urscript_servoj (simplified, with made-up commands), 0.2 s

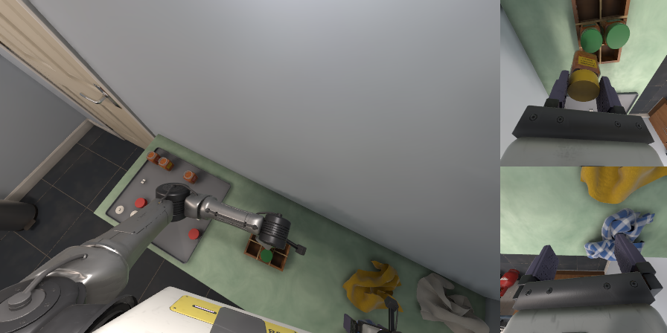R joints -6 91 -82 136 3 -45 88, 50 -400 170, 0 0 -100, 0 -100 0, 94. L joints 34 11 -85 116 37 -105 -21, 244 -45 199, 0 0 -100, -90 44 1, 46. Torso joints 580. Base. Head 15 69. Camera 214 14 883, 35 9 -93, 26 -97 0
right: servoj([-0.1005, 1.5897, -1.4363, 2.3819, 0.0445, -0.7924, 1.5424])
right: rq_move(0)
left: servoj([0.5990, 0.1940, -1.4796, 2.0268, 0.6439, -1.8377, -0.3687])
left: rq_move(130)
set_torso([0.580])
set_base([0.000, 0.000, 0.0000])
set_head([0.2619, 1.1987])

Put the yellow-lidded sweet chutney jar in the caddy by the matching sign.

right: servoj([-0.1007, 1.5880, -1.4365, 2.3801, 0.0432, -0.7911, 1.5431])
left: servoj([0.6371, 0.0525, -1.5540, 1.9516, 0.6679, -1.8417, -0.0163])
left: rq_move(157)
set_base([0.000, 0.000, -0.0002])
set_head([0.2631, 1.1987])
